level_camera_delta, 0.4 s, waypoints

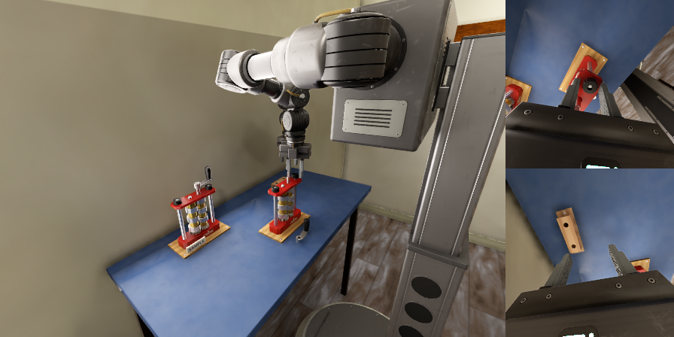R 161 392 1078, 0 100 -1, 76 0 -66, 68. L 148 356 831, 0 100 0, 92 0 -39, 35. Base. Camera 553, -2 37 93, 100 5 0

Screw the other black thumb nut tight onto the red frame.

R500500500 L500500500500388500500 B500500500
